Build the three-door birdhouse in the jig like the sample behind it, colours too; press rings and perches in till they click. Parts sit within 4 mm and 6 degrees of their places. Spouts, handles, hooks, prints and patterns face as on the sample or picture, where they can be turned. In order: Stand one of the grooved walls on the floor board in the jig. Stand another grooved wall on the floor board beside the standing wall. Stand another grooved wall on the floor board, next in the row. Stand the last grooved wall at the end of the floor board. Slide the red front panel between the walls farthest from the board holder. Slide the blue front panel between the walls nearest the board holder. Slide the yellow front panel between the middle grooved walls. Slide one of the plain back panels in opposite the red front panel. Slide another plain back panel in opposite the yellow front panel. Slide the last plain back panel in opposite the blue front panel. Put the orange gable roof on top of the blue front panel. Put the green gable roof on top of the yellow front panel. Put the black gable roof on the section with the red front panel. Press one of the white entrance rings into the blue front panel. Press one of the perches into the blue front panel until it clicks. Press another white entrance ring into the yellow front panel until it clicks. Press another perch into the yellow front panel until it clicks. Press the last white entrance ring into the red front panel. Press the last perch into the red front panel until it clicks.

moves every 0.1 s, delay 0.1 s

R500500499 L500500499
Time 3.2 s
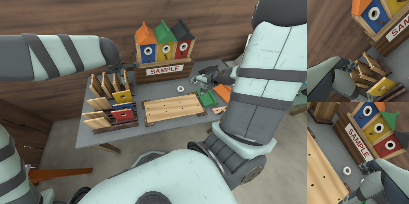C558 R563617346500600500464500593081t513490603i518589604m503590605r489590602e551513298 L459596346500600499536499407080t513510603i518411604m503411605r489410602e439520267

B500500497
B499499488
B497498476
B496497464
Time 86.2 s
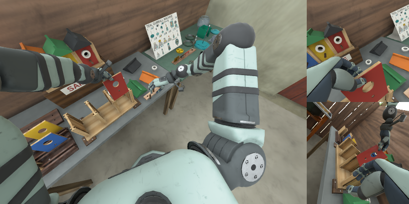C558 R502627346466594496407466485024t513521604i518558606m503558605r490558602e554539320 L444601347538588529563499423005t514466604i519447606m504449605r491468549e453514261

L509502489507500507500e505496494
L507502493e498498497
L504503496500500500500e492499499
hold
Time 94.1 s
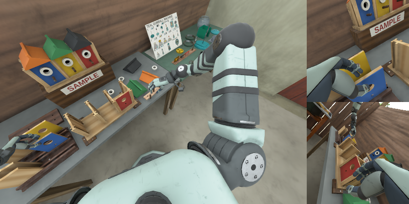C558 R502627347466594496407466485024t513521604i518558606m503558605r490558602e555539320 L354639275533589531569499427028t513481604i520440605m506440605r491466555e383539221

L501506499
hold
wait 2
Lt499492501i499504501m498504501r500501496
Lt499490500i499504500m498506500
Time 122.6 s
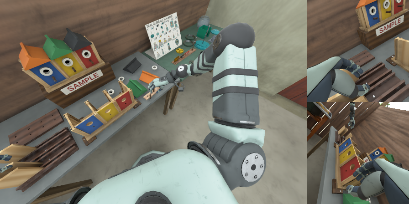C558 R502627347466594496407466485024t513521604i518558606m503558605r490558602e555540320 L346626246533589531569500427028t513481605i519441606m505441605r491466555e385536215

L475510467
L484511479500500500500
L493512490
L499508497
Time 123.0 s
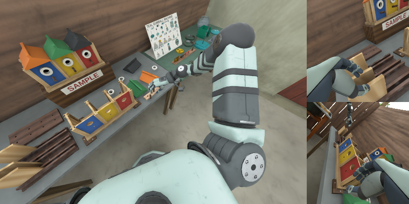C558 R502627347466594496407466485024t513521604i518558606m503558605r490558602e555540320 L337630235533589531569500427028t513481605i519441606m505441605r491466555e381546208

hold
hold
hold
hold
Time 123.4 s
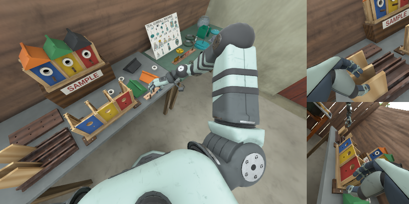C558 R502627347466594496407466485024t513521604i518558606m503558605r490558602e555540320 L336631234533589531569500427028t513481605i519441606m505441605r491466555e381546208

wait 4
L503506500501500500500
L504512500
L503517499501500501500
L502519498
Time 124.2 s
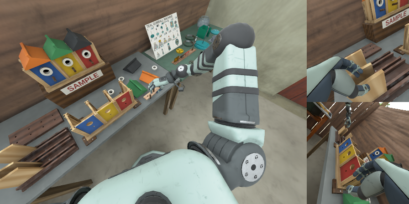C558 R502627347466594496407466485024t513521604i518558606m503558605r490558602e555540320 L337636235533589532569501427028t513481605i519441606m505441605r491466555e380548207

L501516499
L501512499
L501506500
L501503499
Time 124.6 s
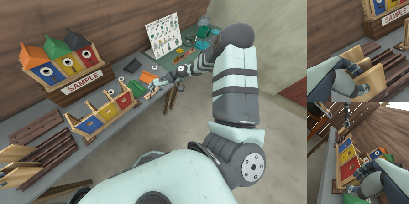C558 R502627347466594496407466485024t513521604i518558606m503558605r490558602e555540320 L337641235532589532569501427028t513481605i519441606m505441605r491466555e379552206

hold
hold
Lt500494500i498505500m498505500r500501496
Lt500489500i499505500m498506499
Lt500489500i499506500m498507499
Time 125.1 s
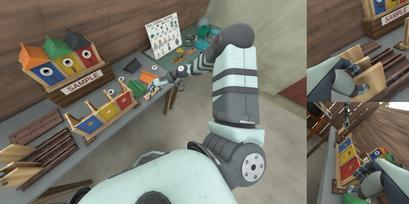C558 R502627347466594496407466485024t513521604i518558606m503558605r490558602e555540320 L337641235532589532569501427019t513476605i518444606m504444605r491467552e379552206

Lt501488498i500507499m500507498r500501497
Lt501488497i500507498m500506498
Lt501490497i500507498m500506498
Lt502485496i499507498m500506498
Lt501484495i499507498
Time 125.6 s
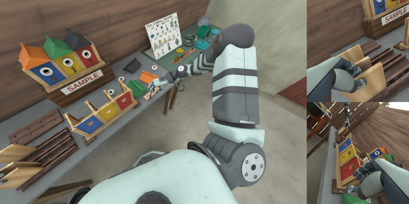C558 R502627347466594496407466485024t513521604i518558606m503558605r490558602e555540320 L337641235532589532569501427006t513468604i518449605m503450604r491468550e379552206

Lt501483493
Lt501482493
Lt501481492
Lt501481491
L501498499
L501490499
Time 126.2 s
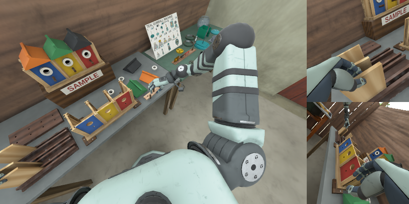C558 R502627347466594496407466485024t513521604i518558606m503558605r490558602e555540320 L337641235532589532568501427005t513465604i518448606m503448605r491468550e379552206

L501480500
L502467503
L505457508498500499500
L511457521495499497500
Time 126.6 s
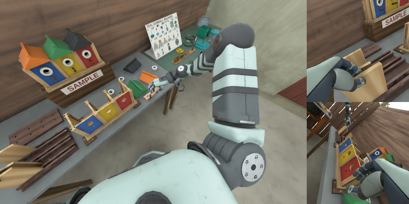C558 R502627347466594496407466485024t513521604i518558606m503558605r490558602e555540320 L338630235532589532569501427004t513465604i518447606m503448605r491468550e382542211

L518463534493499495500
L523469542491499494500
L524472544491499494500
L524474544491499494500
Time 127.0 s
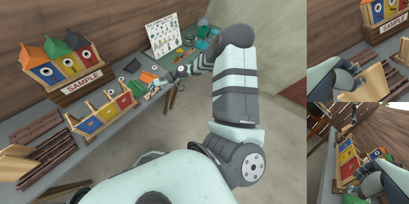C558 R502627347466594496407466485024t513521604i518558606m503558605r490558602e555540320 L345615250538590522570488429004t513465604i518447606m503448605r491468550e392527228

L524474544492499495500
L524476545493498495500
L525477546494499495500
L525479546495499496500
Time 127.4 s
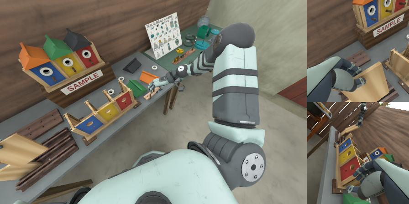C558 R502627347466594496407466485024t513521604i518558606m503558605r490558602e555539320 L355604268544589513570475433004t513465604i518447606m503448605r491468550e405519242

L526481546496499497500
L527484546498499497500
L527485546499499498500
L528487546500499498500
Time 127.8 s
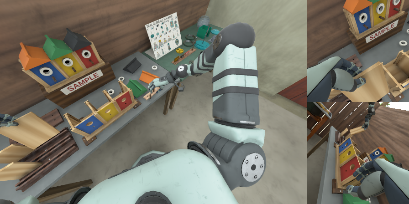C558 R502627347466594496407466485024t513521604i518558606m503558605r490558602e555539320 L366596288548587509569468435004t513465604i518447606m503448605r491468550e416515250

L528488547500499498500
L529489547
L529490547501500498500
L530492546
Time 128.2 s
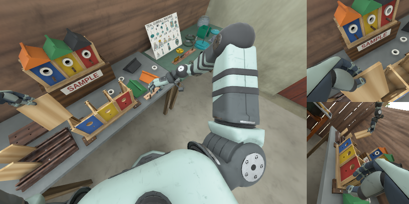C558 R502627346466594496407466485024t513521604i518558606m503558605r490558602e555539320 L377591308550586509569466436004t513465604i518447606m503448605r491468550e424515256

L529495546501500499500
L530497546502501499500
L531499547
L531502546502501499500
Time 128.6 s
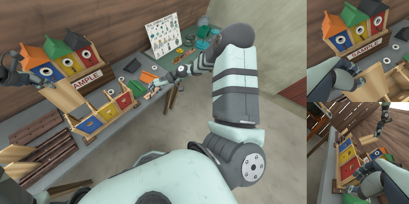C558 R502627346466594496407466485024t513521604i518558606m503558605r490558602e555539320 L390589329552585510568466435004t513465604i518447606m503448605r491468550e428518262

L532505545502501499500
L532507544503502499500
L532508545503502499500
L532510545503502499500
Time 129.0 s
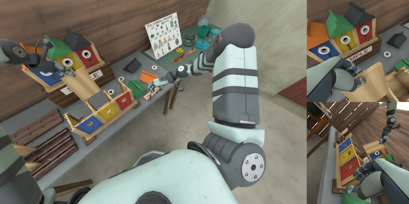C558 R502627346466594496407466485024t513521604i518558606m503558605r490558602e555539320 L403591348553584511566467433004t513465604i518447606m503448605r491468550e430525270

L532510544503503499500
L530510540503502499500
L526509535503502500500
L517511523502501500500
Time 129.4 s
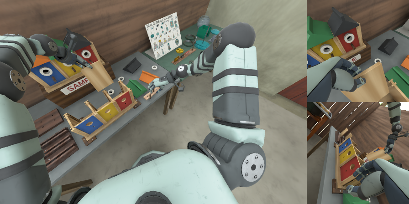C558 R502627346466594496407466485024t513521604i518558606m503558605r490558602e555539320 L416595367554583512564469430004t513465604i518447606m503448605r491468550e431537278

L509513511
L503509503501500500500
hold
hold
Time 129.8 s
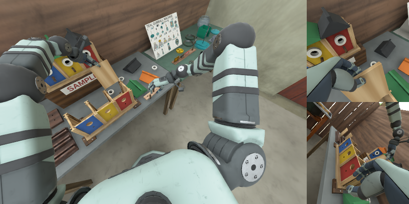C558 R502627346466594496407466485024t513521604i518558606m503558605r490558602e555539320 L419599372554583513563470428004t513465604i518447606m503448605r491468550e431540280

hold
hold
hold
L499500498
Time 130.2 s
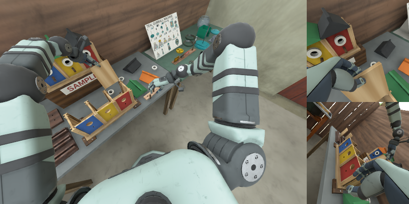C558 R502627346466594496407466485024t513521604i518558606m503558605r490558602e555539320 L419599372554583513563470428004t513465604i518447606m503448605r491468550e431540280

L499500497
hold
hold
hold
L501502498500499501500
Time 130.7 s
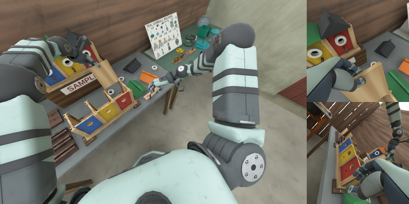C558 R502627346466594496407466485024t513521604i518558606m503558605r490558602e555539320 L419599372554583513563470428004t513465604i518447606m503448605r491468550e431540280

L501504497500498501500
L502504496501497502500
L501504496
L501503497500499501500
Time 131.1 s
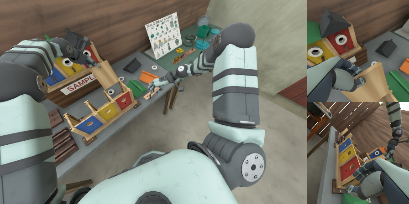C558 R502627346466594496407466485024t513521604i518558606m503558605r490558602e555539320 L419600371552584515566472430004t513465604i518447606m503448605r491468550e434538280

hold
hold
hold
hold
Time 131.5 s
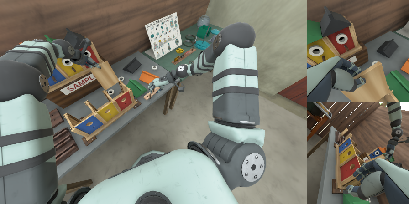C558 R502627346466594496407466485024t513521604i518558606m503558605r490558602e555539320 L419601371552584515566472430004t513465604i518447606m503448605r491468550e435538280

L500500499
Le496499498
Le492496495
Le489495494
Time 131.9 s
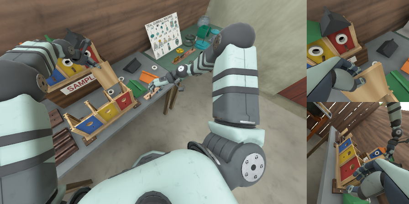C558 R502627346466594496407466485024t513521604i518558606m503558605r490558602e555539320 L419601371552584515566472430004t513465604i518447606m503448605r491468550e433537279

Le488496494
Le488498495
L499500499e488499495
L499500499501499501500e487500496
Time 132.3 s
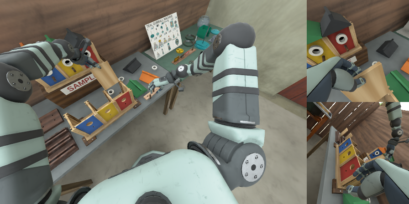C558 R502627346466594496407466485024t513521604i518558606m503558605r490558602e555539320 L419601371552584515566472430004t513465604i518447606m503448605r491468550e428536277

Le489502497
L500502499
L500504499499500500500
L499503498
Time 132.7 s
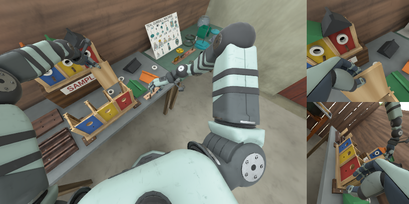C558 R502626346466594496407466485024t513521604i518558606m503558605r490558602e555539320 L419601371551584516567472431004t513465604i518447606m503448605r491468550e425536276

L499502498499500501500
L501502500499500502500
L504502501499500503500
L504501500501500504500
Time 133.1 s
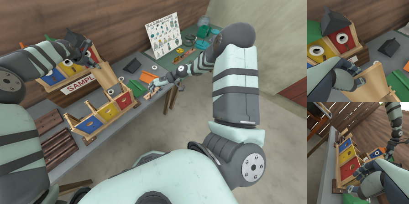C558 R502626346466594496407466485024t513521604i518558606m503558605r490558602e555539320 L420602371549586514567473431004t513465604i518447606m503448605r491468550e427537277

L504500497504500506500
L507498492508501507500
L510497489510501509500
L511497488510499509500
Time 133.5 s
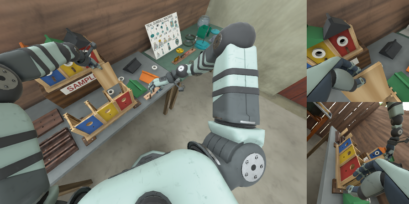C558 R502626346466594496407466485024t513521604i518558606m503558605r490558602e555539320 L422601370540589522569487429004t513464603i518447606m503448605r491468550e431530274

L512498488509498509500
L512499487509499509500
L511500487509501509500
L510501487508501508500
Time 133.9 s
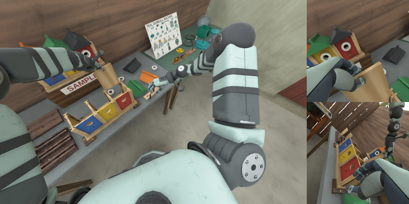C558 R502626346466594496407466485024t513521604i518558606m503558605r490558602e555539320 L426601365528589535570506429004t513464603i518447606m503448605r491468550e437523270

L509502489506500506500
L506503493
L503503497499500499500
L501502498
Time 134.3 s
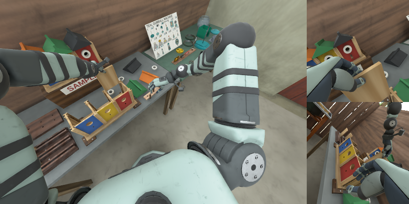C558 R502626346466594496407466485024t513521604i518558606m503558605r490558602e554539320 L429602363524589539570512429004t513464603i518447606m503447605r491468550e440522269

hold
hold
L501505499
L501511499
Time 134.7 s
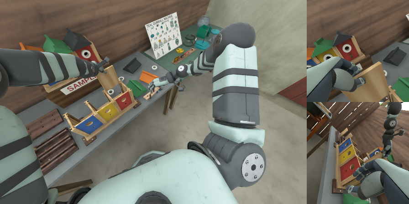C558 R502626346466594496407466485024t513521604i518558606m503558605r490558602e555539320 L429602363524589538570511429004t513464603i518447606m503447605r491468550e440522270

L500517499500500501500
L500519498
L500520498
L500521498501500500500
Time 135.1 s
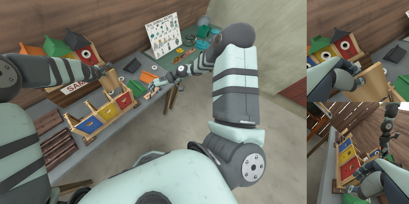C558 R502626346466594496407466485024t513521604i518558606m503558605r490558602e555539320 L429610362524589538569512429004t513464603i518447606m503447605r491468550e440525273

L500523499
L500526498
L500528499
L500528499
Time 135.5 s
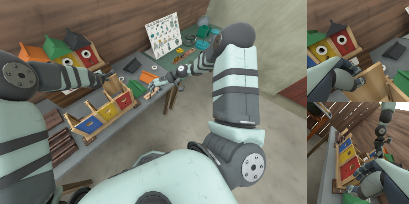C558 R502626346466594496407466485024t513521604i518558606m503558605r490558602e555539320 L429621362524589539569512429004t513464603i518447606m503447605r491468550e439532277

L499529499
L499529498
L500527498
L500522499
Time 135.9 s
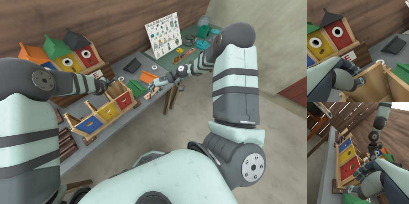C558 R502626346466594496407466485024t513521604i518558606m503558605r490558602e555539320 L429632362524589539569512429004t513464603i518447606m503447605r491468550e438540282

L500516499
L500511499
hold
hold
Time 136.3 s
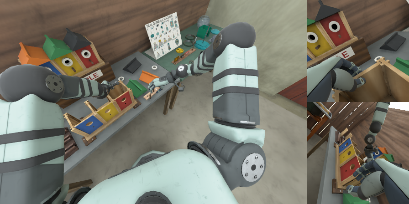C558 R502626346466594496407466485024t513521604i518558606m503558605r490558602e555539320 L429637363523589539569513429004t513464603i518447606m503447605r491468550e438543283

hold
Lt501497499i500507498m500506498
Lt500499499i500502499m500502499
L500499499t500499500i500499500m500499500
Lt500499499
Li500499500m500499500
Lt500500499i500499500m500499500
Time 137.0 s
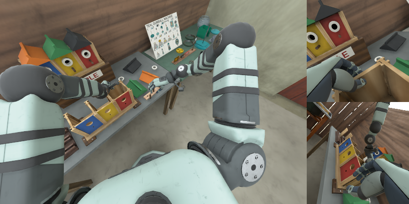C558 R502626346466594496407466485024t513521604i518558606m503558605r490558602e555539320 L429637363524589539569512429008t513467604i518445606m502446605r491468550e438543283

Lt500502500i499497500m500497500
Lt500510501i500494500m500493500r500500502
Lt500511501i501496500m502494500r500499504
Li502499500m502497500
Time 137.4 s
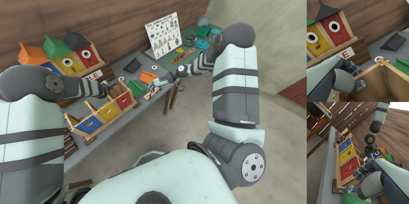C558 R502626346466594496407466485024t513521604i518558606m503558605r490558602e555539320 L429637363523589539569512429021t513474604i518440606m503440605r491468551e438543283

L500499499i501502499m502501500r500499503
L500491499t500504500i501500499m501499500r500499502
L499482497m501500500r500499502
L492475489500501499500t500503500
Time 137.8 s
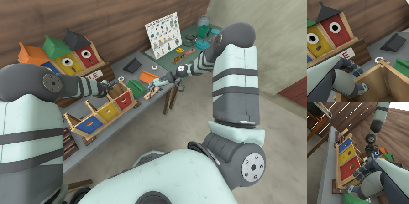C558 R502626346466594496407466485024t513521604i518558606m503558605r490558602e555539320 L429633362523589539569513429026t513479604i520441605m505439605r491467555e438540282

L483474479
L471480469499502498500m500501500
L464489462498502497500
L461495459498503496500
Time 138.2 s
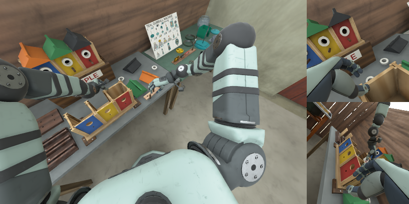C558 R502626346466594496407466485024t513521604i518558606m503558605r490558602e555539320 L419625351527589537568509427028t513481604i520440605m505440605r491466555e429530273

L461496458499503496500
L461496458499502497500
L461497458499502497500
L462498458
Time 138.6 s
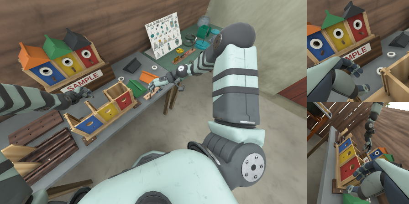C558 R502626346466594496407466485024t513521604i518558606m503558605r490558602e555539320 L403623333533588534566505425028t513481604i520440605m505441605r491466555e414525261

L462499458499501498500
L462500458
L462501458499500499500
L462502457
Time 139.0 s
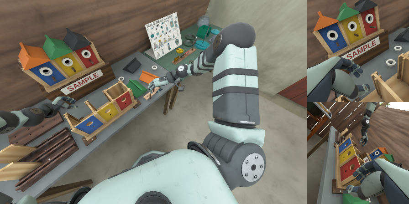C558 R502626346466594496407466485024t513521604i518558606m503558605r490558602e555539320 L387623316535588533565503424028t513481604i520440605m505441605r491466555e402525247

L463502457499499499500
L463502457
L463503458
L463503457
